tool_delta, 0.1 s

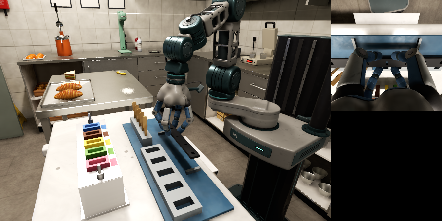R 21 334 598, -6 100 -3, -38 -5 -92, 39, tips 0 -29 156, 29 0 157, 0 29 157, -29 0 156. Base. Camera 1297, 0 41 91, 100 0 0

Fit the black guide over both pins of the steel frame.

R470530467500500500486t500512495i480500490m500480490r520500491 B500500500
